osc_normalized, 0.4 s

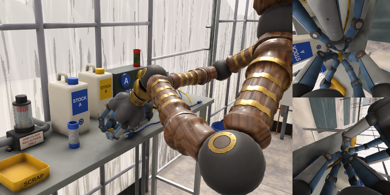R 571 353 55, 9 89 -44, 73 24 63, 4, tips 0 -10 181, 10 -1 183, -2 13 182, -10 2 184. L 564 406 60, 64 3 -77, -52 -73 -45, 17, tips 0 19 179, 22 -4 178, 2 -17 178, -14 1 177. Base. Camera -87 1067 462, 57 -77 -29, -80 -60 2

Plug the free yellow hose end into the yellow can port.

[0.000, 0.000, 0.000, 0.000, 0.000, 0.000, 1.00, 0.000, 0.000, 0.000, 0.000, 0.000, 0.000, 0.000, 0.000, 0.000, 0.000, 0.000, 0.000, 0.000, 0.000, 0.000, 0.000, 0.000, 0.000, 0.57, 0.000, 0.074, 0.005, 0.080, 0.017, 0.010, -0.005, -0.083, 0.011, -0.105, -0.007, 0.011, 0.000, 0.000, 0.000]
